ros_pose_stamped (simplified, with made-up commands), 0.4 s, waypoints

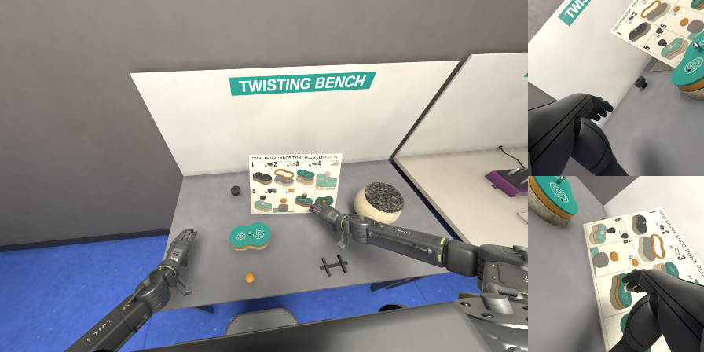R 456 -303 95, 30 -9 -95, 76 62 18, 81, tips 12 -25 95, 18 104 95, 4 105 96, -10 105 93, -25 101 75. L 392 238 121, 42 4 -91, -88 27 -39, 81, tips 12 18 100, 18 -96 101, 3 -96 101, -10 -98 98, -23 -92 83. Base. Head -7 49. Camera 130 -10 795, 65 -8 -75, -12 -99 0
right_pose: {position: {x: 0.4559, y: -0.3033, z: 0.0955}, orientation: {x: 0.432, y: 0.888, z: 0.026, w: 0.156}}
right_gripper: {position: 0.0806}
right_thumb: {thumb_x: 0.0121, thumb_y: -0.0247, thumb_z: 0.0949}
right_index: {index_x: 0.0180, index_y: 0.1038, index_z: 0.0948}
right_middle: {middle_x: 0.0037, middle_y: 0.1046, middle_z: 0.0962}
right_ring: {ring_x: -0.0103, ring_y: 0.1048, ring_z: 0.0926}
right_little: {little_x: -0.0245, little_y: 0.1006, little_z: 0.0751}
left_pose: {position: {x: 0.3918, y: 0.2375, z: 0.1205}, orientation: {x: -0.593, y: 0.776, z: -0.115, w: 0.181}}
left_gripper: {position: 0.0806}
left_thumb: {thumb_x: 0.0125, thumb_y: 0.0176, thumb_z: 0.0995}
left_index: {index_x: 0.0177, index_y: -0.0961, index_z: 0.1006}
left_middle: {middle_x: 0.0031, middle_y: -0.0965, middle_z: 0.1010}
left_ring: {ring_x: -0.0105, ring_y: -0.0976, ring_z: 0.0982}
left_little: {little_x: -0.0232, little_y: -0.0917, little_z: 0.0830}
base: {forward: 0.0000, left: 0.0000, turn_left: 0.000}
head: {pan: -0.119, tilt: 0.851}

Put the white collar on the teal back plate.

right_pose: {position: {x: 0.4636, y: -0.3911, z: 0.0607}, orientation: {x: 0.352, y: 0.923, z: -0.056, w: 0.145}}
right_thumb: {thumb_x: 0.0113, thumb_y: -0.0243, thumb_z: 0.0943}
right_index: {index_x: 0.0180, index_y: 0.1037, index_z: 0.0949}
right_middle: {middle_x: 0.0037, middle_y: 0.1039, middle_z: 0.0959}
right_ring: {ring_x: -0.0103, ring_y: 0.1050, ring_z: 0.0933}
right_little: {little_x: -0.0248, little_y: 0.1014, little_z: 0.0744}
left_pose: {position: {x: 0.3916, y: 0.2373, z: 0.1207}, orientation: {x: -0.593, y: 0.776, z: -0.115, w: 0.181}}
left_thumb: {thumb_x: 0.0131, thumb_y: 0.0184, thumb_z: 0.0988}
left_index: {index_x: 0.0178, index_y: -0.0964, index_z: 0.0997}
left_middle: {middle_x: 0.0030, middle_y: -0.0963, middle_z: 0.1010}
left_ring: {ring_x: -0.0104, ring_y: -0.0976, ring_z: 0.0982}
left_little: {little_x: -0.0239, little_y: -0.0939, little_z: 0.0807}
base: {forward: 0.0004, left: -0.0002, turn_left: 0.000}
head: {pan: -0.122, tilt: 0.851}
